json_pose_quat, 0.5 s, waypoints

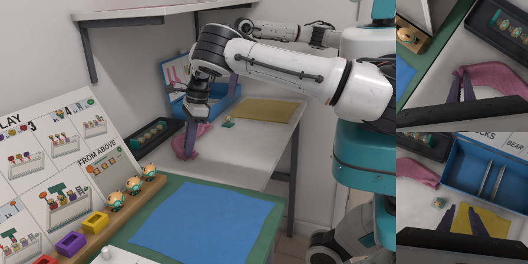R 548 -322 104, 20 5 -98, 21 -98 0, 41. L 558 46 18, 18 16 -97, 67 -74 0, 8. Base. Camera 110 786 459, 44 -80 -40, -89 -45 -8
{"right": {"position": [0.548, -0.322, 0.104], "rotation": [0.013, -0.989, -0.105, -0.104], "gripper": 0.041}, "left": {"position": [0.558, 0.046, 0.018], "rotation": [0.042, -0.926, -0.356, -0.115], "gripper": 0.008}, "base": [0.000, 0.000, 0.000]}

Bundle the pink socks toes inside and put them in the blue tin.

{"right": {"position": [0.548, -0.323, 0.104]}, "left": {"position": [0.568, 0.019, 0.056], "rotation": [0.016, -0.953, -0.268, -0.140], "gripper": 0.009}}
